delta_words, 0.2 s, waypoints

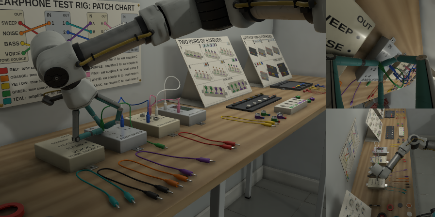R -155 290 862, 30 80 51, 41 -60 69, 7, tips 0 -12 164, 7 5 164, -7 4 165. Base. Camera 318, 0 25 97, 100 0 0

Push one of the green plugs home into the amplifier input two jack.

R right 3 down 2 near 1 tipaway 0 close 6t500506497i490493495m510494494 B500500500
